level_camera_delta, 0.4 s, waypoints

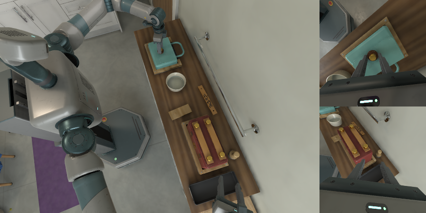R 249 785 -72, 25 77 59, 92 0 -39, 60. L -52 923 757, 0 100 0, 19 0 98, 42. Base. Camera 1015, -6 94 34, 100 6 0

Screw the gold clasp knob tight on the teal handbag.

R500500500 L500501501500386500504 B500500500
